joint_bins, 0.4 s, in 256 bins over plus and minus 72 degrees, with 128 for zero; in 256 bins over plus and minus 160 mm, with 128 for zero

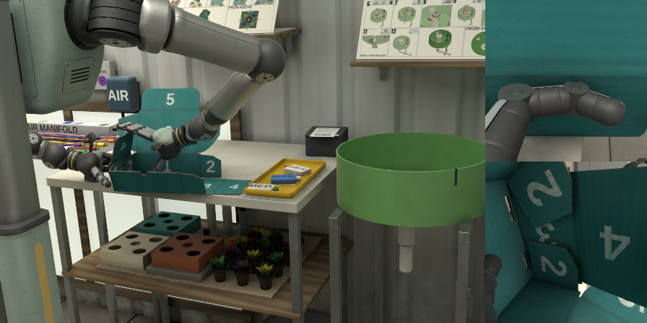R joints 67 39 -109 94 -12 31 50, 440 40 901, -18 91 -38, -2 39 92, 126, tips 0 -69 147, 23 99 132, 0 99 132, -23 99 132. L joints 34 55 -86 95 0 35 124, 431 73 857, 19 -96 -19, -98 -18 -7, 126, tips 0 99 130, 23 22 101, 0 -82 143, -23 -74 147. Torso joints 801. Base. Camera -975 -1035 1371, 85 44 -28, 44 -89 -6

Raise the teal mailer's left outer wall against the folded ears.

128 128 128 128 128 128 128 255 128 128 128 128 128 128 128 128 128 128 128 128 124 128 129 130 132 125 128 255 128 128 128 128 126 126 128 129 128 128 128 128 128 128 128 128
